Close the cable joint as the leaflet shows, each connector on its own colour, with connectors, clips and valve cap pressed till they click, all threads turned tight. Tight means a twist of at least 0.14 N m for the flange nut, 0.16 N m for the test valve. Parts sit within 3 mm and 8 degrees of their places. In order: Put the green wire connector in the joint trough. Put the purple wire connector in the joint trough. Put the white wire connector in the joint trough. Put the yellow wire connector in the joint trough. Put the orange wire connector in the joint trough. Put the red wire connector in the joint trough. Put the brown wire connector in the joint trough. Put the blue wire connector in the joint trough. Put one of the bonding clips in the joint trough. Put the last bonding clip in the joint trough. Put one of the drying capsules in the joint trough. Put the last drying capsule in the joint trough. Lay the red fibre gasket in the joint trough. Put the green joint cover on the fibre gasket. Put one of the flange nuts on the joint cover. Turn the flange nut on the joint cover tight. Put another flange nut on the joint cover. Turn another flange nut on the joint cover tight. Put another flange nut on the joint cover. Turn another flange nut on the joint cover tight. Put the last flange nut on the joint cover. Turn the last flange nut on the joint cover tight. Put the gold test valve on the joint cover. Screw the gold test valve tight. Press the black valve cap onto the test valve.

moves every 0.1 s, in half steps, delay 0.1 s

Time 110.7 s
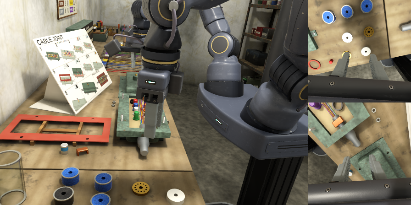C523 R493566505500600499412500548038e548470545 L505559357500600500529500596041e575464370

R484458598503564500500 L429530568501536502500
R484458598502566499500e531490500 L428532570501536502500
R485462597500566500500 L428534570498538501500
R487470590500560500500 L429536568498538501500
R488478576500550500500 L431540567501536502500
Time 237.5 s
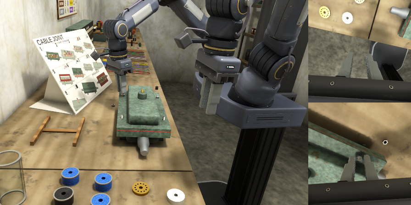C523 R481583472514599501435508575017e517489525 L538554376499600500478500598026e596460416

R503500503484384500500
R503500503484386500500
R503498500483386499500
R501498502485386497500
R500498503483384499500
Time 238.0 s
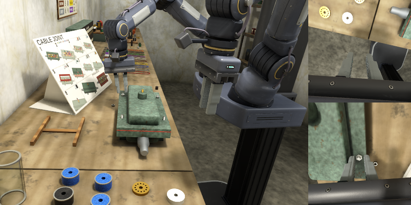C523 R481583472514599501403514479017e513493531 L538554376499600500478500598026e596460416

R501500502484386500500
R503500503483384499500
R503498503483384499500e483528520
R501498502483382499500
R501500502483384499500
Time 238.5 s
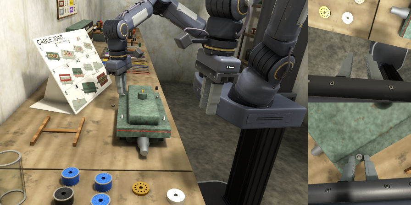C523 R481583472514599501470505405017e509499536 L538554376499600500478500597026e596460416

R500500500483384499500
R500502500484390500500
R503504500487416500500
R506508500492446499500
R506512500497474500500
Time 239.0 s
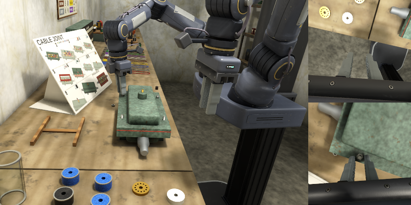C523 R481584472514599501556493418017e506504539 L538554376499600500478500598026e596460416

R505512503
R504506505
R504500505500502500492
R504498505
hold
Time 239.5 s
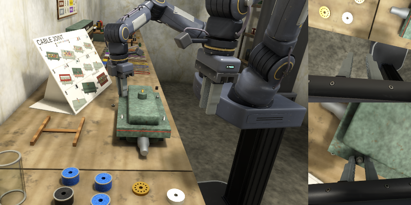C523 R482586472514599502562493422017e506505539 L538554376499600500478500598026e596460416

hold
hold
hold
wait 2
R501498502506548500500
R501500502511596501500
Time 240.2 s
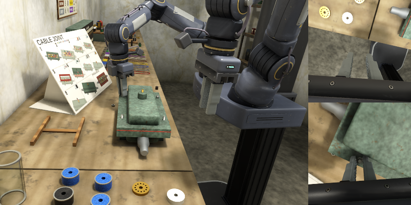C523 R482586472514599502559493420012e506505539 L538554376499600500478500598026e596460416

R501500502515618503500e508484488
R503498503517620501500
R503498503517622501500
R503498503517620501500
R503498503518620500500
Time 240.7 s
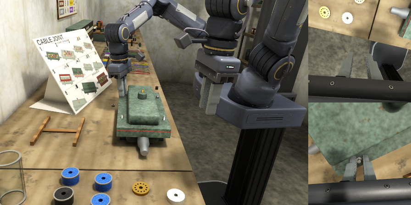C523 R482587472514599500458506409012e508500537 L538554376499600500478500598026e596460416

R503498503518620500500
R503498503520622502500
R503498503518622503500
R503498503517622501500
R503498503516622500500
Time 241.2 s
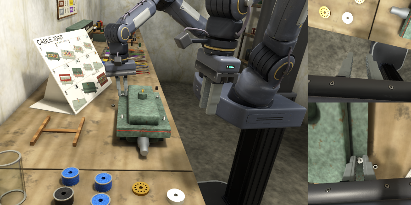C523 R482587472513599501401513497012e513494531 L538554376499600500478500598026e596460416

R503498503517618498500e510492478
R503498503518618500500
R503498503517620501500
R503498503517620501500
R503498503517620501500
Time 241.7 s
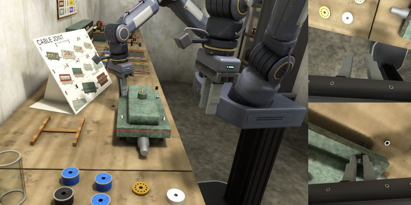C523 R482586472514599501453506588012e517490525 L538554376499600500478500598026e596460416

R503498503517620501494
R503498503517620501494
R503498503517618501494
R501498504518620500500
R501498504517618501500
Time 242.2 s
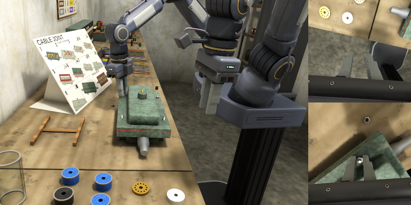C523 R482586472514599501555492583012e523487517 L538554376499600500478500598026e596460416

R501498504517622501500
R501498504518622500500
R501498504518622500500
R501498504518614500500
R501498504517602501500
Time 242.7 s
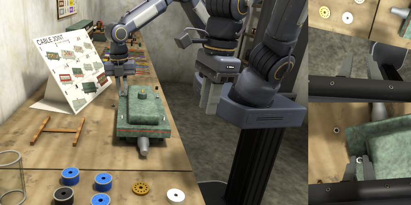C523 R482586472514599500598486488012e529486509 L538554376499600500478500598026e596460416

R501498504513582502500
R501498504510562502500
R501498504507548499500e502504493
R501498504504530499500
hold
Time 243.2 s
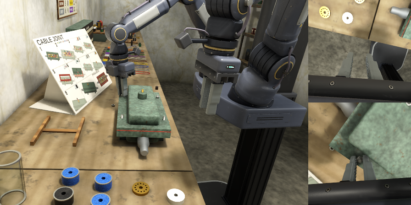C523 R482586472514599501574490433012e532487504 L538554376499600500478500598026e596460416

hold
R501498504500498500510
R500498503500494500505
R500500503500494500500
R501500502
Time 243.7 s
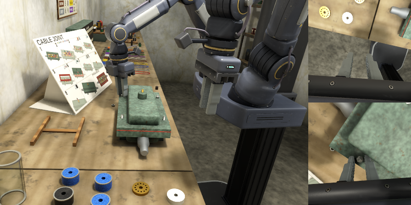C523 R481586472514599501574491433022e532487504 L538554376499600500478500598026e596459416

hold
hold
hold
hold
R501480502 L500494516
R501462504 L499492533500500500497
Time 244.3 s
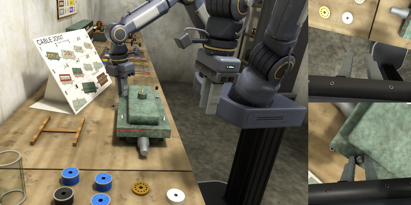C523 R481587472514599501574491434018e532487504 L538554376499600500478500598026e595459416

R502448511500494500500 L494502561500502500500
R504446523499486498500 L491518582500504500500
R506448550499470498500 L488532594
R508452580499452498500 L488540603500504500500
R509458600497440497500 L488544605500504500500
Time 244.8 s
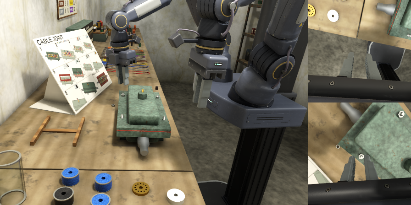C523 R482575477514599502581490442018e535480509 L535558392499600500479500598023e598458419

R510462610497434497500 L488546605500504500500
R511466612497434497500 L488548603500504500500
R511468612496432498500 L488550600500504500500
R510470610496432498500 L488548600500504500500
R510472613496430498500 L488550600501504502500
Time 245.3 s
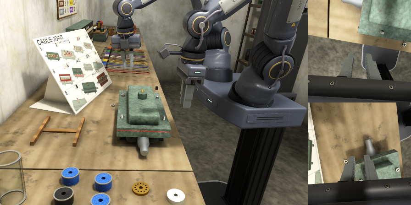C523 R484565504513599507599487496018e538468528 L532570418500600499483501599023e590459421

R511474612496432498500 L488550600501504502500
R510474613496432498500 L488552597500504500500
R510474613496430498500 L488554597500504500500
R510476610494430500500 L489558591
R510476610494430500500 L493558577501502502500
